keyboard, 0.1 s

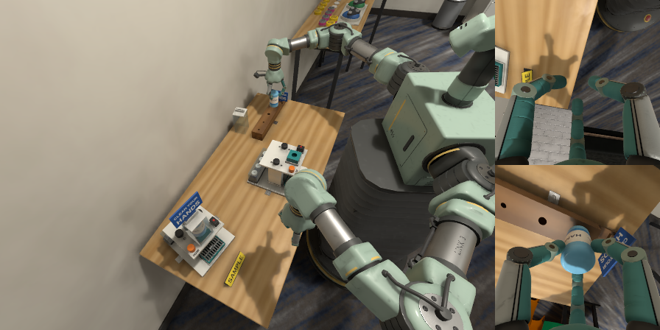R 87 758 1053, 0 100 0, 54 0 84, 41, tips 0 -28 146, 25 14 146, -25 15 146. L 96 685 270, 0 100 0, 95 0 31, 35, tips 0 26 146, 22 -13 146, -22 -13 146. Base. Camera 884, -6 79 61, 100 7 0

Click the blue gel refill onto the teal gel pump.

R> r10 x16
